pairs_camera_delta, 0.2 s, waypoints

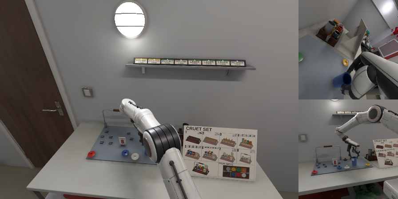R -9 296 848, -5 93 36, 96 14 -26, 27, tips 22 34 176, 21 100 178, 9 64 89, -15 60 80, -31 60 72. Base. Camera 785, 0 -87 -49

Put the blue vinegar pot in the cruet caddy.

position x=+4 y=-7 z=+10 rotation rx=+0.0 ry=-0.2 rz=-0.2 grip=-16 thumb thumb_x=+1 thumb_y=+16 thumb_z=-3 index index_x=+2 index_y=-15 index_z=-3 middle middle_x=+0 middle_y=+0 middle_z=+0 ring ring_x=+0 ring_y=+0 ring_z=+0 little little_x=+1 little_y=-1 little_z=+1 | base forward=+0 left=+0 turn_left=+0.0
